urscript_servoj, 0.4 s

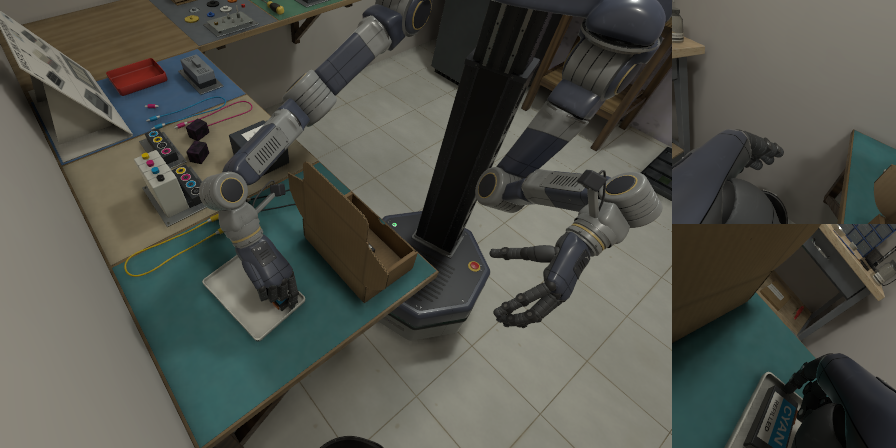R joints 10 70 -45 20 80 -74 -86, 672 -124 847, 9 0 -100, 15 99 2, 49, tips 15 3 125, 15 91 125, 6 44 74, -10 40 66, -22 39 59. L joints -17 26 55 116 30 -97 16, 498 234 994, 33 -71 -61, -90 -43 0, 96, tips 15 12 123, 21 -106 124, 4 -106 125, -13 -107 122, -28 -104 102. Torso joints 563. Base. Camera 930 191 1562, -52 -35 -78, -57 82 1
servoj([0.1806, 1.2203, -0.7938, 0.3539, 1.3921, -1.2849, -1.5063]) # right
rq_move(124) # right
set_thumb([0.015, 0.003, 0.125]) # right
set_index([0.015, 0.091, 0.125]) # right
set_middle([0.006, 0.044, 0.074]) # right
set_ring([-0.010, 0.040, 0.066]) # right
set_little([-0.022, 0.039, 0.059]) # right
servoj([-0.2973, 0.4571, 0.9523, 2.0277, 0.5210, -1.6872, 0.2802]) # left
rq_move(0) # left
set_thumb([0.015, 0.012, 0.123]) # left
set_index([0.021, -0.106, 0.124]) # left
set_middle([0.004, -0.106, 0.125]) # left
set_ring([-0.013, -0.107, 0.122]) # left
set_little([-0.028, -0.104, 0.102]) # left
set_torso([0.563])
set_base([0.000, 0.000, 0.0000])

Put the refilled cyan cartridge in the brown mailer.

servoj([0.1760, 1.2191, -0.7964, 0.3440, 1.3879, -1.2809, -1.5098]) # right
rq_move(143) # right
set_thumb([0.015, 0.009, 0.125]) # right
set_index([0.015, 0.085, 0.125]) # right
set_middle([0.006, 0.043, 0.074]) # right
set_little([-0.021, 0.039, 0.060]) # right
servoj([-0.2967, 0.4594, 0.9506, 2.0250, 0.5182, -1.6871, 0.2802]) # left
set_base([0.000, 0.000, 0.0002])
